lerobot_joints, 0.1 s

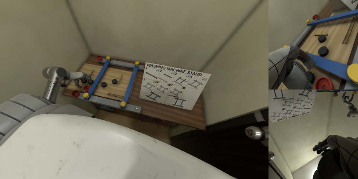R joints -58 13 -18 94 -10 101 -120, 79 -290 192, 44 -35 82, 51 85 9, 104, tips 9 -10 133, 25 112 135, 7 113 135, -11 113 131. L joints -17 35 29 113 65 -79 -37, 374 565 83, 1 -1 -100, -90 43 -1, 67, tips 12 -9 134, 26 -93 136, 7 -92 135, -11 -44 71. Torso joints 855. Base. Camera 112 28 719, 49 20 -85, 38 -93 0
{"right_j1.pos": -58.4, "right_j2.pos": 12.6, "right_j3.pos": -18.5, "right_j4.pos": 93.6, "right_j5.pos": -10.2, "right_j6.pos": 100.7, "right_j7.pos": -120.2, "right_grip.pos": 100, "right_thumb_x.pos": 8.7, "right_thumb_y.pos": -10.1, "right_thumb_z.pos": 133.0, "right_index_x.pos": 24.9, "right_index_y.pos": 112.4, "right_index_z.pos": 134.9, "right_middle_x.pos": 6.5, "right_middle_y.pos": 112.8, "right_middle_z.pos": 135.3, "right_ring_x.pos": -11.4, "right_ring_y.pos": 113.2, "right_ring_z.pos": 131.3, "left_j1.pos": -17.3, "left_j2.pos": 35.2, "left_j3.pos": 29.1, "left_j4.pos": 112.5, "left_j5.pos": 64.9, "left_j6.pos": -79.0, "left_j7.pos": -37.3, "left_grip.pos": 65, "left_thumb_x.pos": 11.8, "left_thumb_y.pos": -9.3, "left_thumb_z.pos": 134.0, "left_index_x.pos": 25.9, "left_index_y.pos": -92.7, "left_index_z.pos": 135.7, "left_middle_x.pos": 6.9, "left_middle_y.pos": -92.4, "left_middle_z.pos": 135.1, "left_ring_x.pos": -10.6, "left_ring_y.pos": -43.6, "left_ring_z.pos": 71.3, "t1.pos": 854.5, "forward.pos": 0.0, "left.pos": 0.0, "turn_left.pos": 0.0}

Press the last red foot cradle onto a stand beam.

{"right_j1.pos": -58.5, "right_j2.pos": 12.6, "right_j3.pos": -18.5, "right_j4.pos": 93.7, "right_j5.pos": -10.2, "right_j6.pos": 100.7, "right_j7.pos": -120.2, "right_grip.pos": 100, "right_thumb_x.pos": 8.8, "right_thumb_y.pos": -9.9, "right_thumb_z.pos": 133.1, "right_index_x.pos": 24.9, "right_index_y.pos": 112.2, "right_index_z.pos": 134.9, "right_middle_x.pos": 6.5, "right_middle_y.pos": 112.7, "right_middle_z.pos": 135.4, "right_ring_x.pos": -11.4, "right_ring_y.pos": 113.0, "right_ring_z.pos": 131.4, "left_j1.pos": -18.3, "left_j2.pos": 34.9, "left_j3.pos": 29.7, "left_j4.pos": 111.2, "left_j5.pos": 65.0, "left_j6.pos": -77.9, "left_j7.pos": -39.1, "left_grip.pos": 65, "left_thumb_x.pos": 11.4, "left_thumb_y.pos": -8.6, "left_thumb_z.pos": 134.0, "left_index_x.pos": 25.8, "left_index_y.pos": -92.9, "left_index_z.pos": 135.7, "left_middle_x.pos": 6.9, "left_middle_y.pos": -92.6, "left_middle_z.pos": 135.1, "left_ring_x.pos": -10.6, "left_ring_y.pos": -43.5, "left_ring_z.pos": 71.1, "t1.pos": 854.4, "forward.pos": 0.0, "left.pos": 0.0, "turn_left.pos": 0.0}
